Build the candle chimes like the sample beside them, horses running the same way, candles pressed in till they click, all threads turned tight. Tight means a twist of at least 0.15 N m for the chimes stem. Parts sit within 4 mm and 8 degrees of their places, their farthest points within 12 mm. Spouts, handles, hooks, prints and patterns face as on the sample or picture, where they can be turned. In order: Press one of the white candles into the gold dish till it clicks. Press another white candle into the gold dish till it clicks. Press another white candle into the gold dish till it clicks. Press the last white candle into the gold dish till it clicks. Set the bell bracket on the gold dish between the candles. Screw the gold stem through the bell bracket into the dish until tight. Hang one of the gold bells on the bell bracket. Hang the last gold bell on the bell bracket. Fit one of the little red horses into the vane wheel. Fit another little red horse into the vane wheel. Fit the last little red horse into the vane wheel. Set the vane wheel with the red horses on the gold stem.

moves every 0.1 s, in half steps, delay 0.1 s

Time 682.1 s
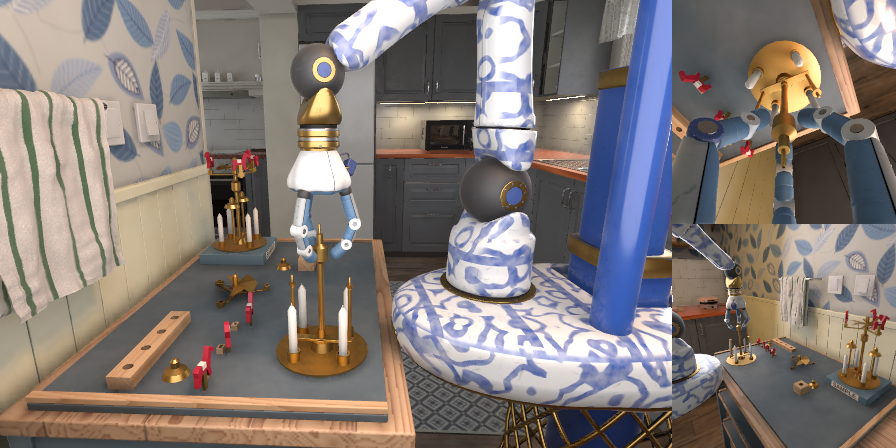C515 R493548394500600500558500418031t500476646i520512646m480512646e561445414

R500500500501386502500
R500500500500396500500
R500500500502414499500
R500500500500442500500
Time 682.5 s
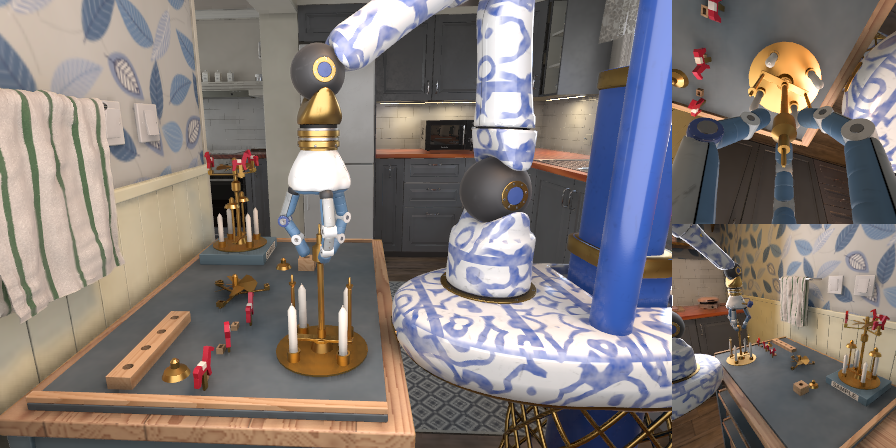C515 R493548394500600500599500486031t500476646i520512646m480512646e561445414

R500500500500474500500
hold
hold
R501500502500500500500t500502500i498499500m501499500
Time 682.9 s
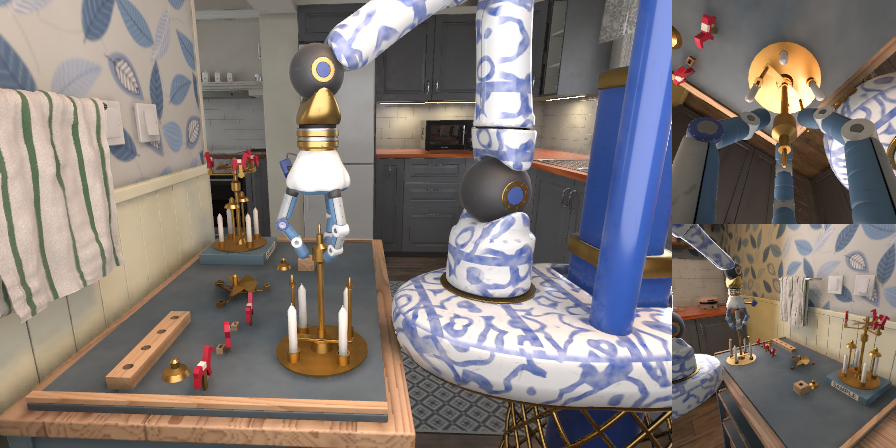C515 R493548394500600500599500512031t500476646i520512646m480512646e561445414

Rt500504500i496498500m503498500
Rt500504500
R500498500500504500500t500504500i496498500m503498500
R500498500500528500500t500503499i496497498m504498498
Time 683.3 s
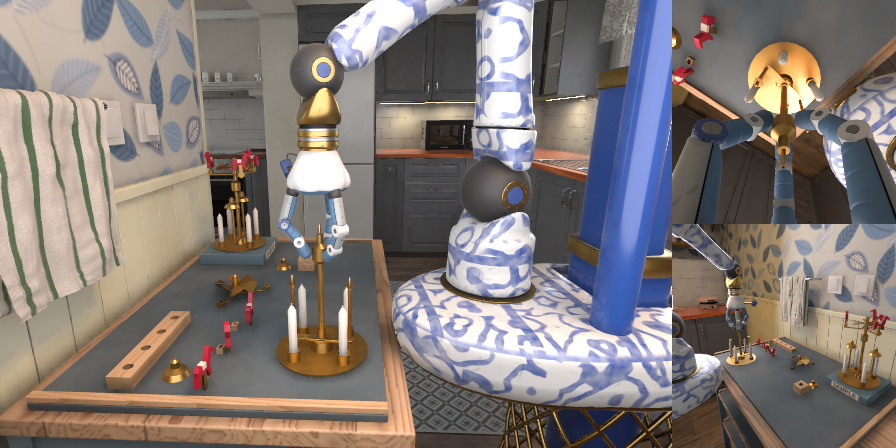C515 R493548394500600500599500512025t500480646i517510646m482510646e561445414

R500500500500556500500t500512495i485491492m515491492
R500500500498584501500t500520489i476486484m524486484
R500500500498604501500t500520489i475486483m525485484
R500498500500610500500t500518490i476487484m523486485
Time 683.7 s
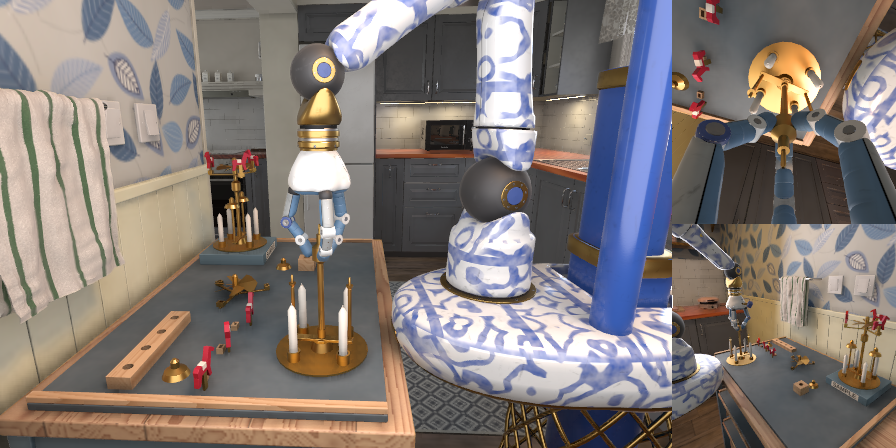C515 R493548394500600500594500466018t500483645i515508645m485509645e561445414

R498498501500614500500t500517491i477488486m522487486
R498498501500614500500i478489486m521487486
R500498500498616501500t500516492m521487487
R500498500497614499500i478489487m520488487
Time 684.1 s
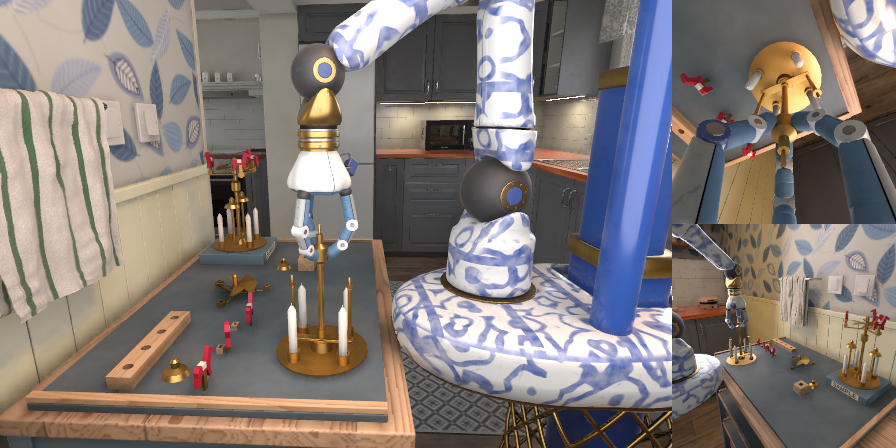C515 R493548394500600501539501408018t500483645i515508645m485509645e561445414

R498498501497614499500
R498498501500614500500
R500498500500614500500t500515492i479490487m519488488
R500498500498614501500i479490488
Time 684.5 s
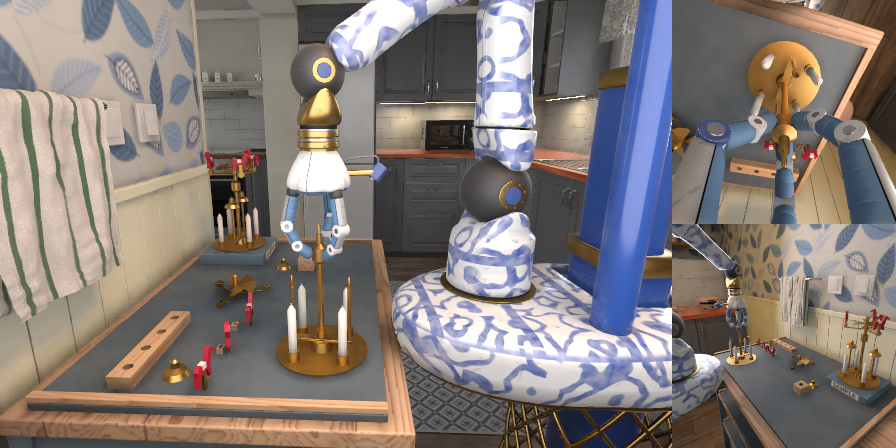C515 R493548394500600501458501409018t500483645i515508645m485509645e561445414

R498498501498614501500t500514493i480490488m518488489
R500498500498614501500
R500498500497614499500
R501498502497614499500
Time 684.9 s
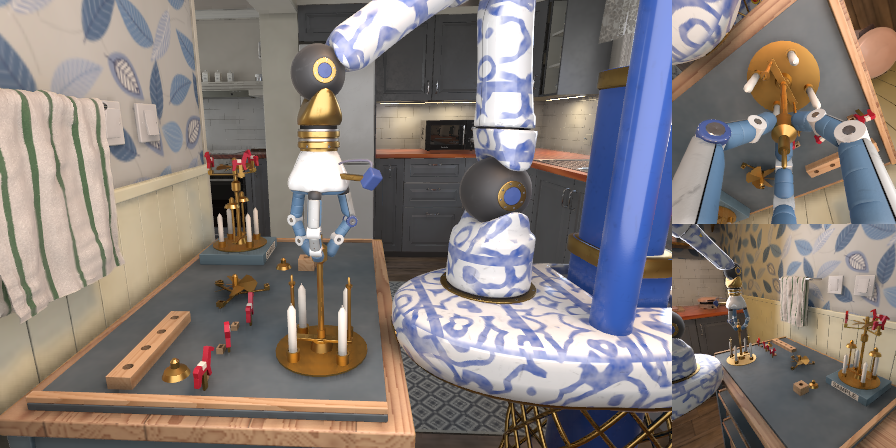C515 R493548394500600500404500471018t500483645i515508645m485509645e562445413

R501498502500614500500
R501498502500614500500i481491489m518489489
R500498500498614501500
R500498500498614501500
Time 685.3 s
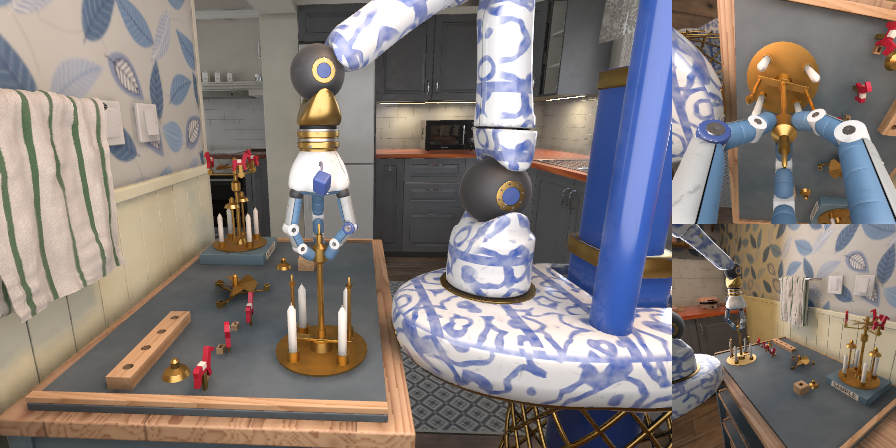C515 R493548394500600500414500551018t500483645i515508645m485509645e561445413

R501498502498614501500t500513493
R501498502499614498500
R501498502499614498500
R500498500498614501500
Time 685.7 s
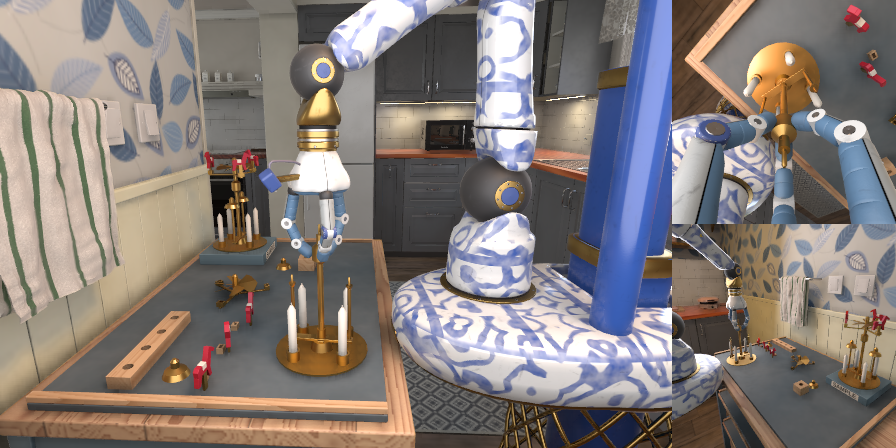C515 R493548394501600500480500598018t500483645i515508645m485509645e561445413

R502498499498614501500
R502498499500616500500
R500498500500612500500
R502498499500596500500
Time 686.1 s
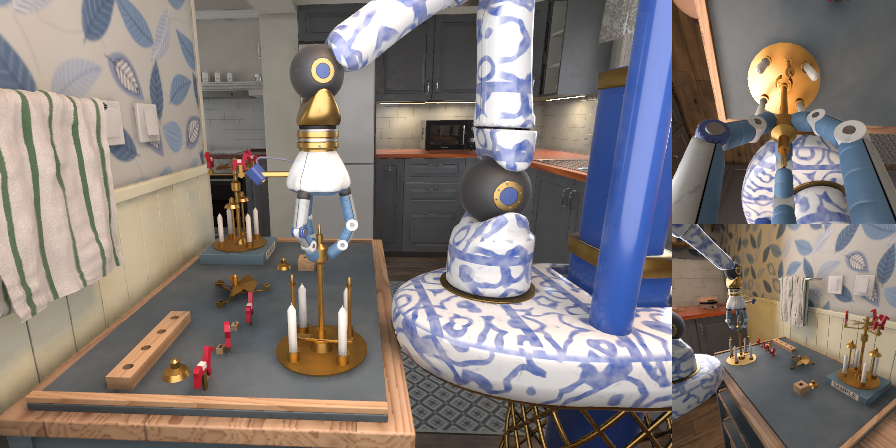C515 R493548394500600500559500581018t500483645i515508645m485509645e561445413

R502498499498574501500
R500498500500542500500t500514493i480491488
hold
R500498500500502500500
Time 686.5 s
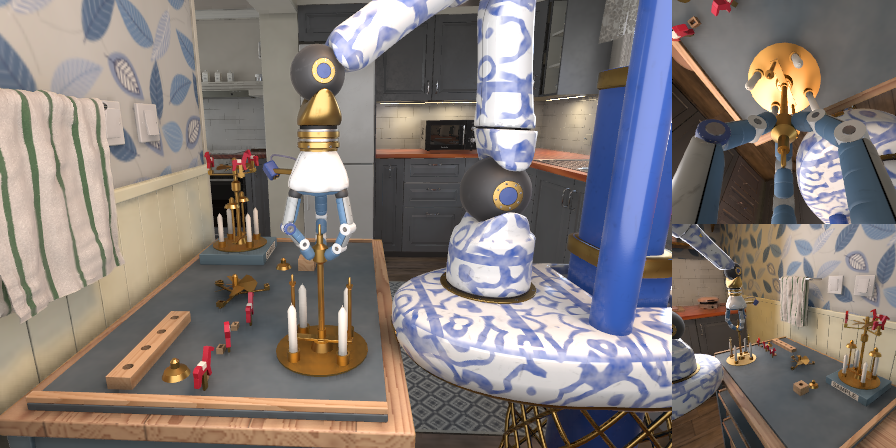C515 R493548394500600500588500547018t500483645i515508645m485509645e562445413

hold
Rt500511495i485493492m514491492
Rt500504499i495498498m505497498
R500498500500494500500t500499500i501500500m499500500
R500500500500472500500t500499500i501501500m499501500
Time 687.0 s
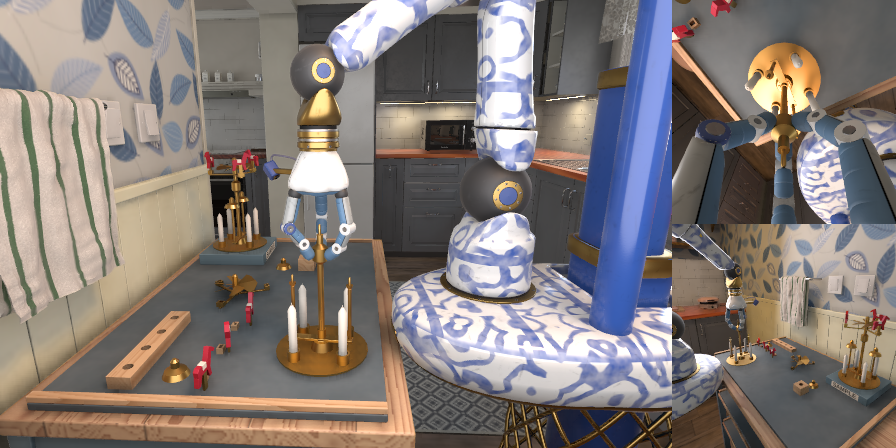C515 R493548394500600500588500547019t500483646i515509646m484509645e562445413

R500500500500446500500t500498500i501501500m499501500
R500500500500416500500t500498500i502501500m499501500
R500500500501396502500t500498499m499501499
R500500500503388501500
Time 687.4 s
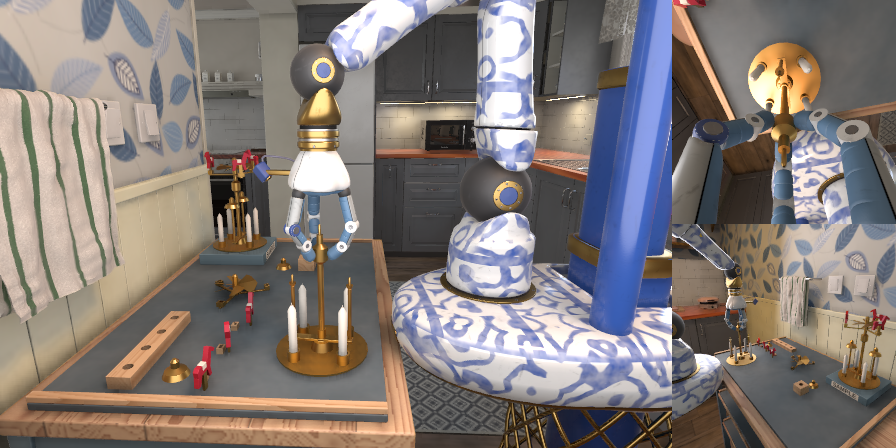C515 R493548394500600500565500576024t500480646i517510646m483510646e561445413

R501498502502386499500t500499500m499501500
R500498500502386499500t500498501i502501500m498501501
R500500500500386500500t500498501m498501501
R500500500500388500500t500498501i502501501m498501501
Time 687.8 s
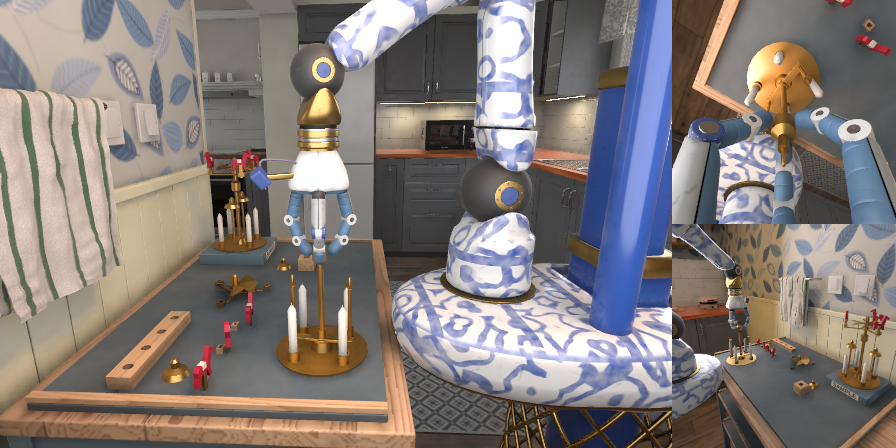C515 R493548394500600501488500599027t500478646i518511646m481511645e562445413

R500500500500386500500
R500500500502386499500
R500500500502386499500t500499500i501500500
R500500500500386500500
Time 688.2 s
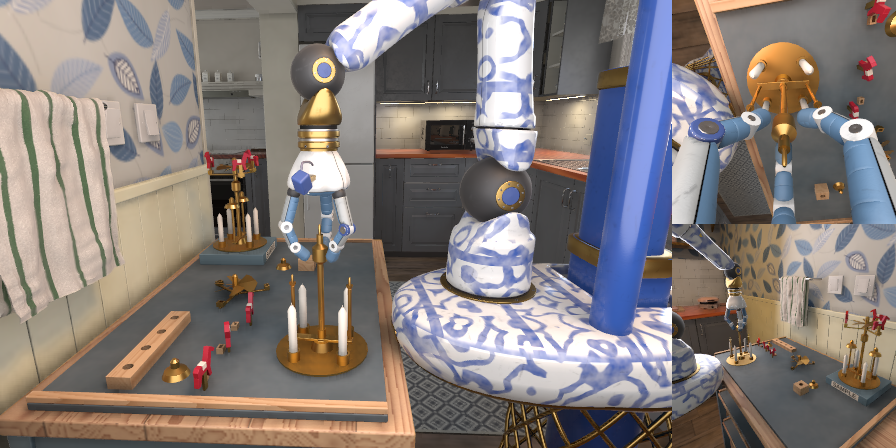C515 R493548394500600500419500558031t500477647i520512647m480511646e561445413

R500500500500386500500
R500498500501384502500
R500498500503386501500
R501500502502388499500
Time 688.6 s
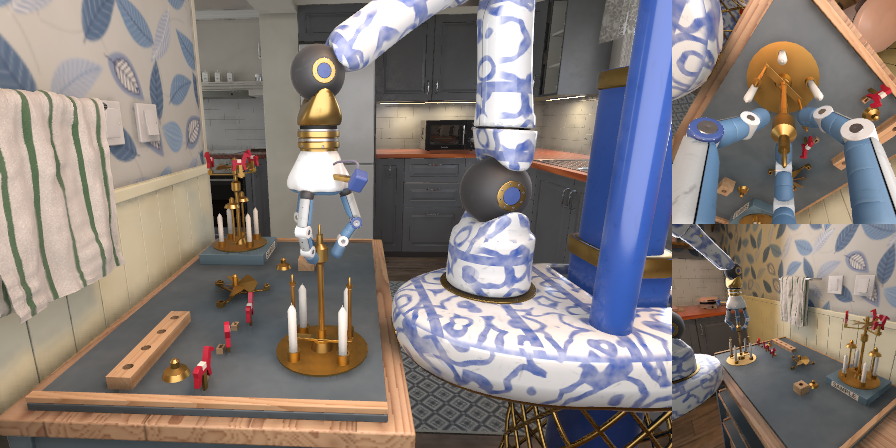C515 R493548394500600500402500478032t500476647i521512647m480511646e562445414

R500500500502386499500
R500500500500386500500
R500500500500386500500
R500500500502386499500
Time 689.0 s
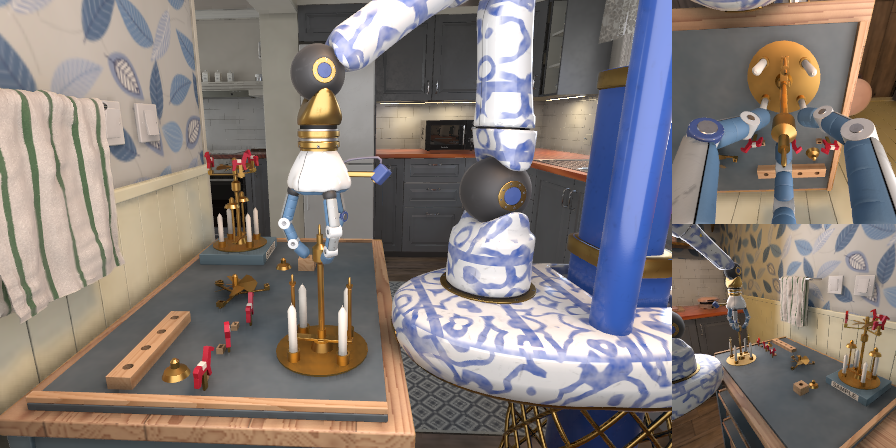C515 R493548394500600500450500413032t500476647i521512647m480511646e562445414

R500500500503388501500
R500500500501386502500
R500498500500386500500
R500498500502386499500
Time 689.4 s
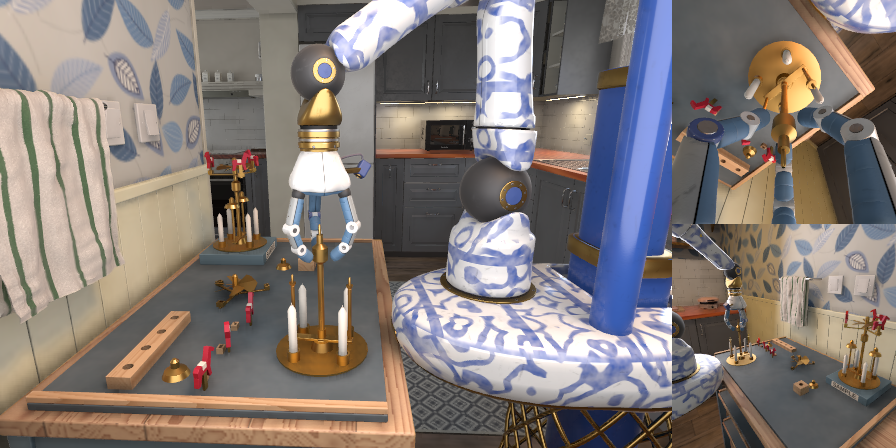C515 R493548394500600500531500405032t500476647i521512647m480511646e562445414

R500500500503386501500
R500500500501388502500
R500500500500390500500
R500500500500404500500
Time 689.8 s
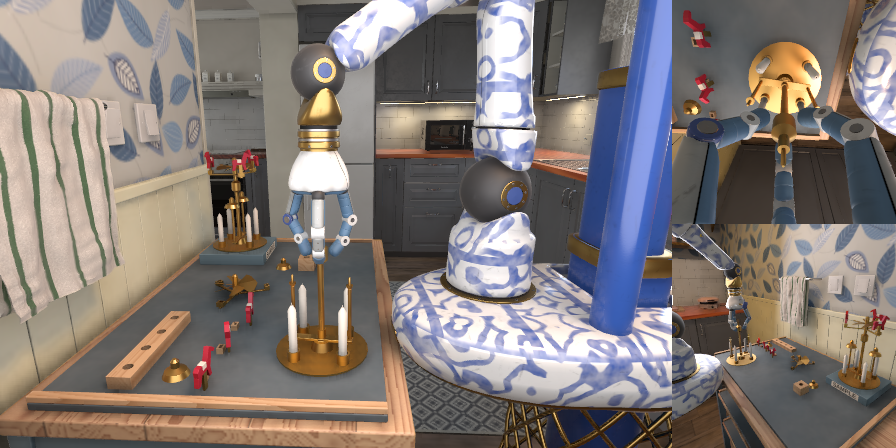C515 R493548394500600500591500459032t500476647i521512647m480511646e561445414

R500500500500426500500
R500498500500458500500
hold
R500500500
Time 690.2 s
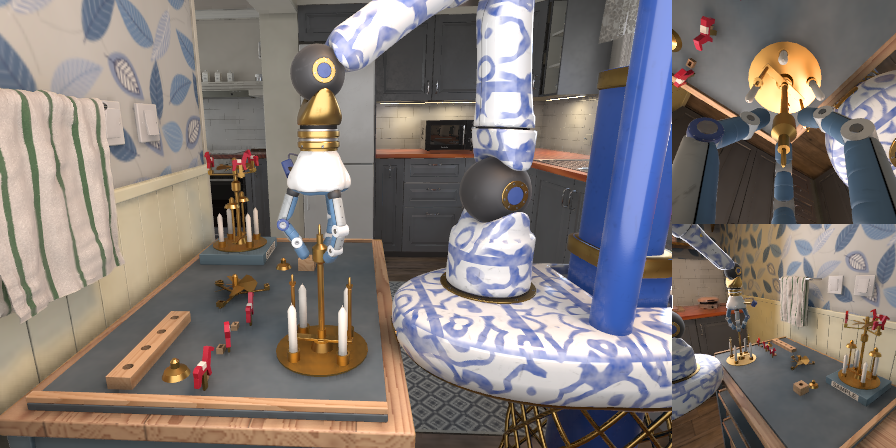C515 R493548394500600500599500512032t500476647i521512647m480511646e561445414

hold
Rt500503500i497499500m502499500
Rt500505500i495498500m504498500
R499500503
Rt500501500i499499500m501500500
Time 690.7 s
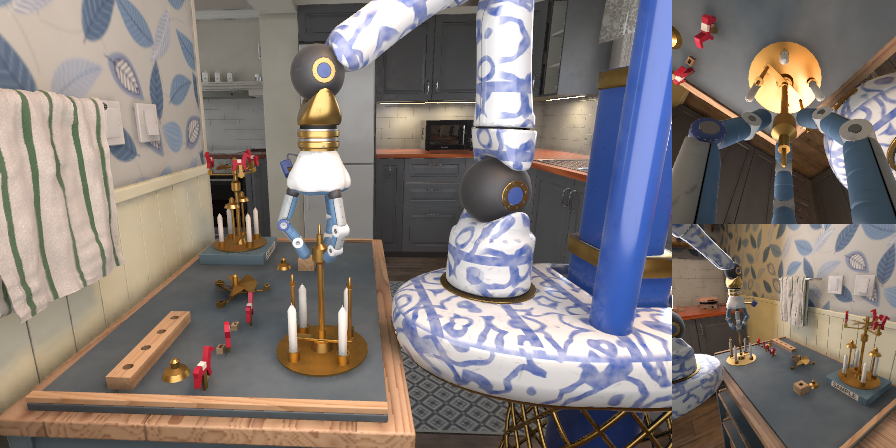C515 R493548394500600500599500512028t500478647i519511647m481511646e561445414

R500500500500504500500t500507497i490494495m509495496
R500500500500528500500t500514494i483490490m517490491
R500500500500556500500t500514494i483490490m517490491
R500498500500584500500t500511495i485492492m515491492
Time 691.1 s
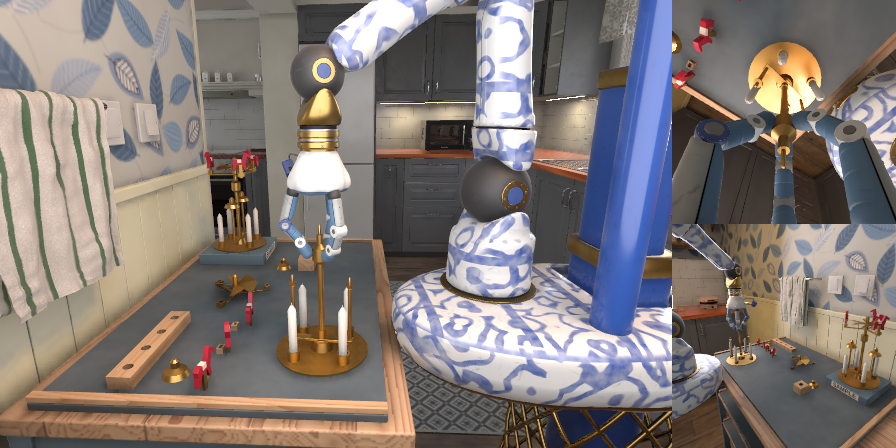C515 R493548394500600500600500504019t500483646i515508646m484509646e561445414

R500498500500602500500t500512494i484491491m516491491
R500498500500612500500t500513494i482490490m517490490
R500498500498614501500t500514493i481490489m518489489
R500498500497614499500t500513493
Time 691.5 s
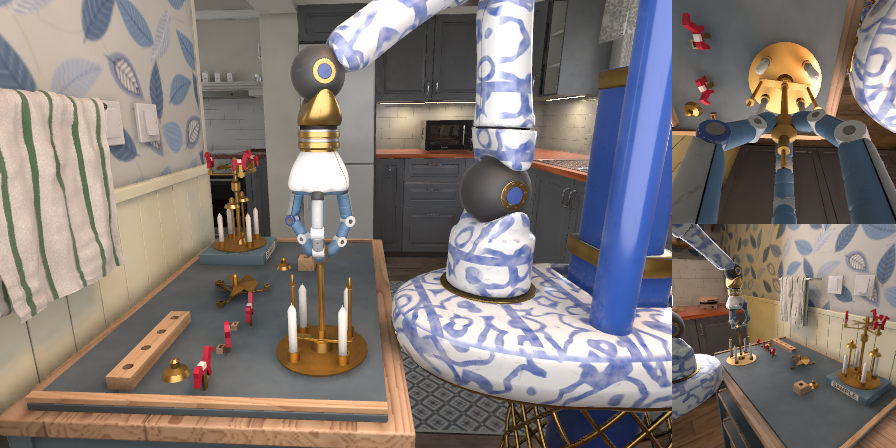C515 R493548394500600500579500439019t500483645i515508646m485509645e561445414

R500498500497614499500t500512494i482490490m517490490
R498498501499616498500i483491490
R498498501500614500500
R500498500500614500500
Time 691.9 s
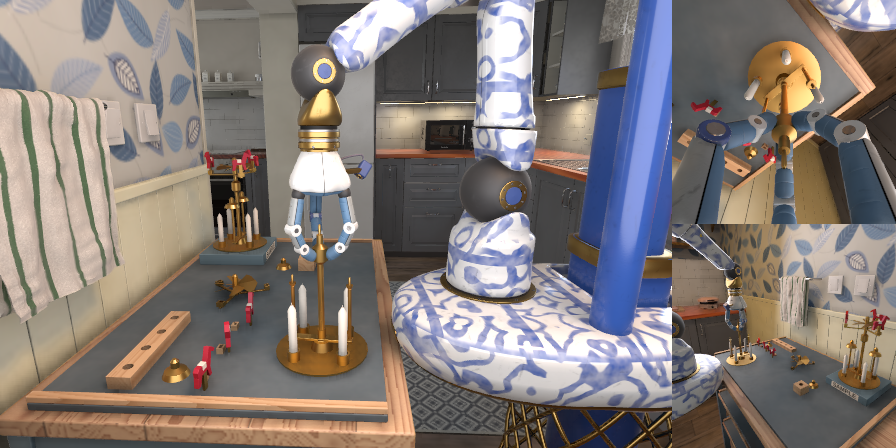C515 R493548394500600500508500400018t500483645i515508646m485509645e561445414

R500498500498614501500
R500498500498612501500m516490491
R500498500497614499500
R498498501497614499500
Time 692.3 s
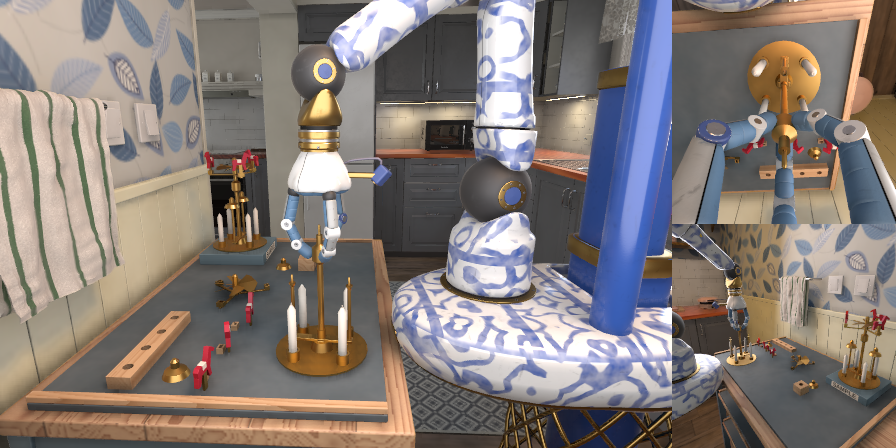C515 R493548394500600500432500427018t500483645i515508646m485509646e562445414

R498498501500614500500
R500498500500614500500
R501498502498614501500t500511495i483492491
R501498502498616501500
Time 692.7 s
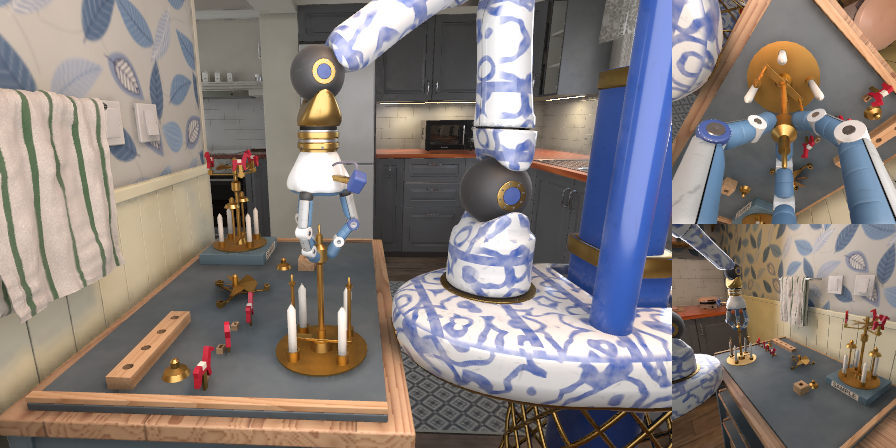C515 R493548394500600501400500501018t500483645i515508646m485509646e561445413

R500498500498614501500m515491491
R500500500497614499500
R501498502497614499500
R501498502500614500500
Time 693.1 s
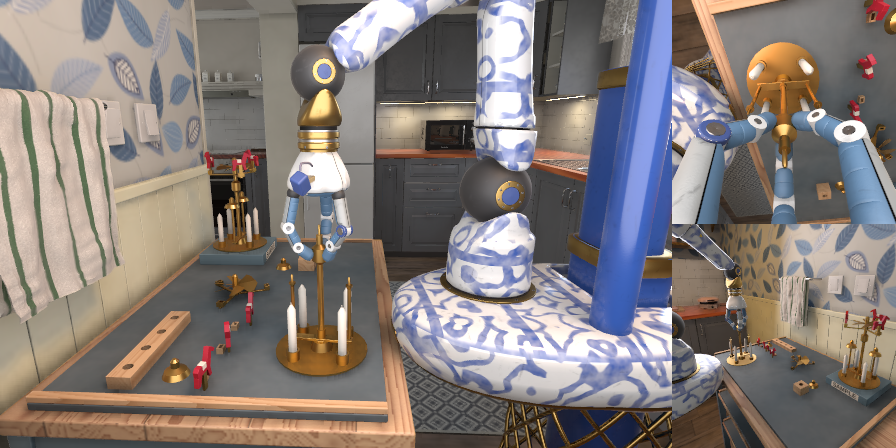C515 R493548394500600500434500575019t500483646i515509646m485509646e561445413

R501500502500614500500i484492491m514492492
R501498502500612500500
R501498502500614500500t500510495i485493492
R502500499500614500500
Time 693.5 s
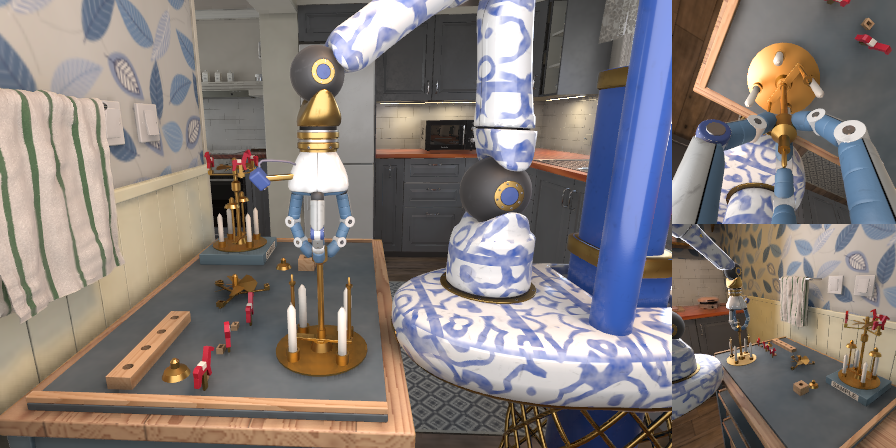C515 R493548394500600500511500599019t500483646i515508646m485509645e561445413

R502500499498612501500
R500498500498594501500i484493491
R500498500500574500500
R502498499500542500500
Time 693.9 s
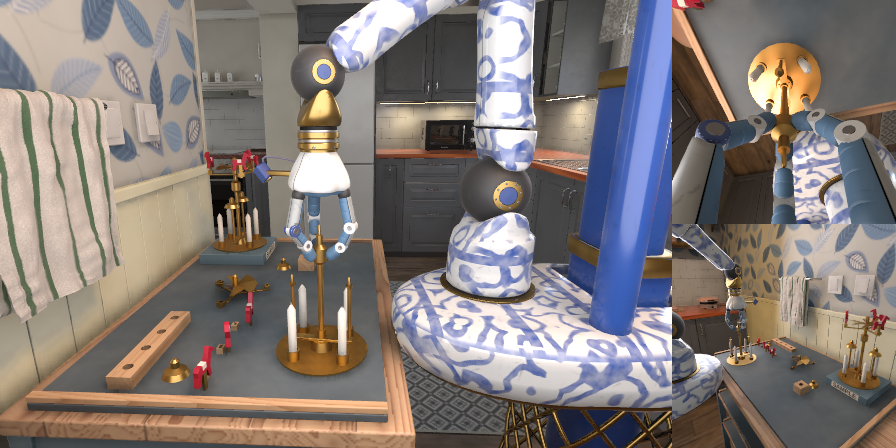C515 R493548394500600500578500563019t500483646i515508646m485509645e562445413

R502498499500516500500t500511495i483492491m515491492
hold
hold
Rt500509496i487494494m511493494
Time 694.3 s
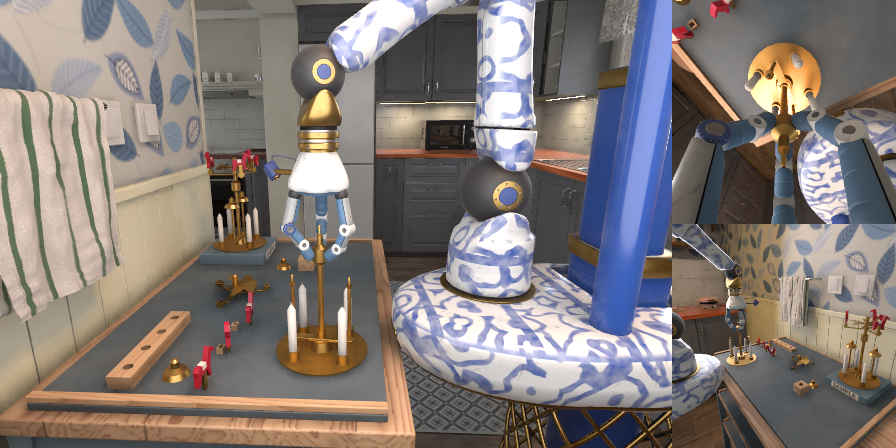C515 R493548394500600500588500547019t500483646i515508646m485509646e561445413

R500498500500494500500t500503499i495498498m504498498
R500498500500472500500t500499500i501500500m499500500
R500500500500444500500t500499500i501501500m499501500
R501500502500416500500t500498500i501501500m499501500
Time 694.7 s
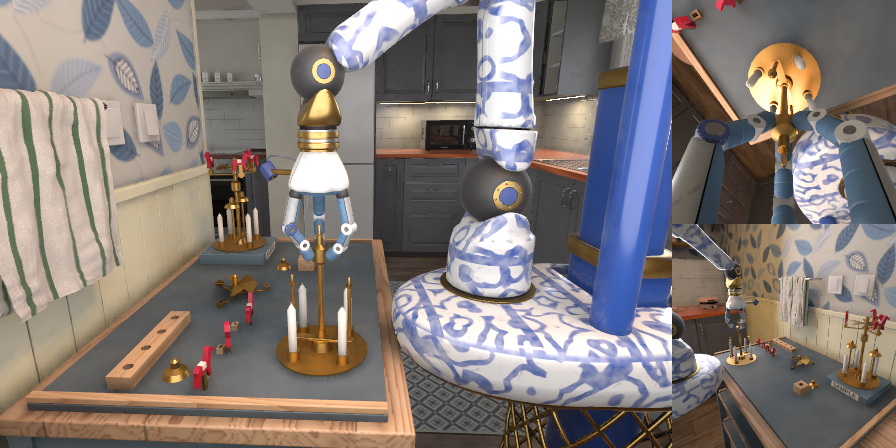C515 R493548394500600500581500559022t500482646i516509646m483509646e561445413

R501500502500396500500t500498500i502501500m499501500
R500500500502388499500t500497500m498502500
R500500500503388501500m498501500
R500500500500386500500i502501500m498501500
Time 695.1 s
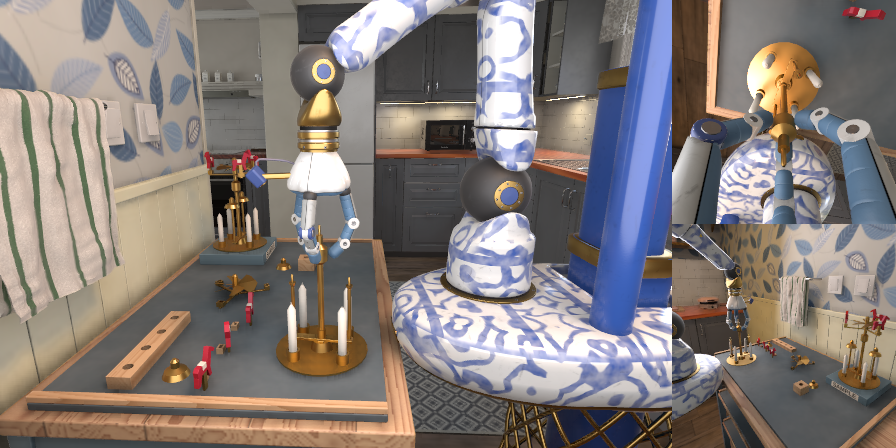C515 R493548394500600500519500598026t500479646i518510646m482511646e561445413

R500498500500386500500t500498500i502501500
R498498501500388500500i502501500m498501500
R500500500502386499500
R500500500502386499500
